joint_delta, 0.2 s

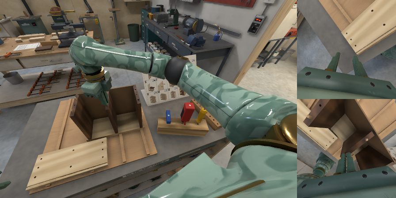R joints 84 15 -73 83 125 -130 66, 487 -48 1131, 1 0 -100, 72 -69 1, 5. L joints 27 70 -38 121 77 -86 3, 426 359 1011, 40 0 -92, -84 -41 -36, 40. Torso joints 440. Base. Head -30 45. Camera 103 -40 1480, 61 -35 -71, -50 -87 0

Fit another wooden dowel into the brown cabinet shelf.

R472500503499466515484495 L504496499496503495499500 T499 B500500500 E501500
